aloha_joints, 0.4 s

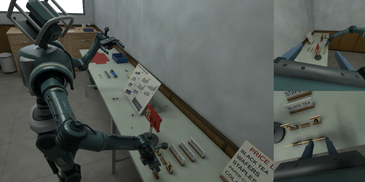R joints 36 82 -61 85 82 -38 6, 457 -541 908, 44 -1 -90, -1 -100 0, 40. L joints 47 32 -9 113 -78 75 -36, 443 97 1312, 19 -96 -18, -96 -15 -25, 110. Torso joints 495. Base. Camera 90 -999 1658, 38 78 -50, 91 -40 7
[0.819, 0.552, -0.159, 1.981, -1.368, 1.318, -0.627, 1.00, 0.621, 1.425, -1.065, 1.491, 1.426, -0.669, 0.096, 0.36, 0.495, 0.000, 0.000, 0.000]

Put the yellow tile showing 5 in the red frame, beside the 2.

[0.819, 0.552, -0.159, 1.981, -1.368, 1.318, -0.627, 1.00, 0.634, 1.444, -1.051, 1.514, 1.433, -0.697, 0.099, 0.34, 0.495, 0.000, 0.000, 0.000]
